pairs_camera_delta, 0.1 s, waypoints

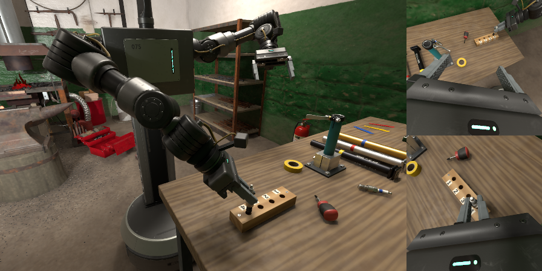R 110 141 466, 70 66 28, 0 39 -92, 15. L 254 -207 707, 0 90 -43, -99 6 11, 110. Camera 396, -1 -92 -39

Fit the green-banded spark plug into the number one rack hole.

R: position x=+19 y=-78 z=-22 rotation rx=+0.4 ry=+0.6 rz=-0.1 grip=-14 | L: position x=+0 y=+0 z=+0
